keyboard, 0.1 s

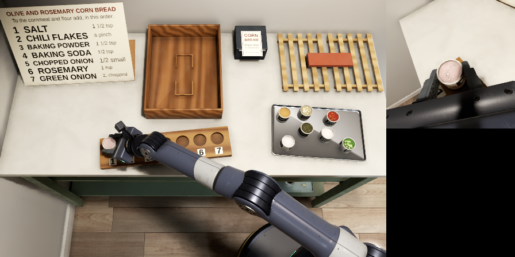R -287 1129 397, -75 61 25, 31 0 95, 44. Base. Camera 1202, 0 93 37, 100 0 0

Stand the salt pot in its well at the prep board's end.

> x9
